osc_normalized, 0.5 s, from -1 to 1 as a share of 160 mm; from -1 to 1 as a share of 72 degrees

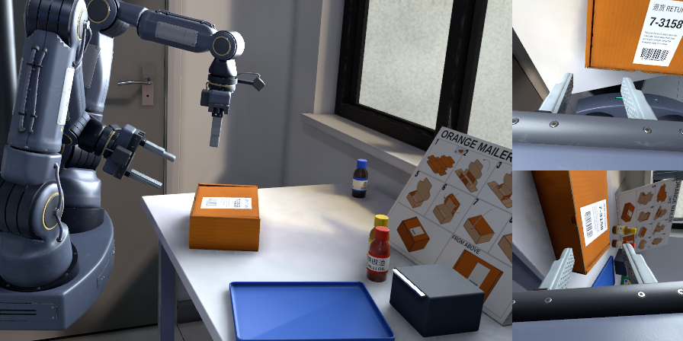R 291 46 947, 91 -5 -42, 42 -2 91, 60. L 407 155 1000, -9 1 -100, -5 -100 0, 60. Base. Camera 389 -1244 1328, 8 96 -28, 100 -7 5

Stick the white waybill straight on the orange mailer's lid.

[0.000, -0.004, -0.003, 0.000, 0.000, 0.000, -0.09, 0.001, -0.005, 0.003, 0.000, 0.000, 0.000, -0.08, 0.000, 0.000, 0.000]
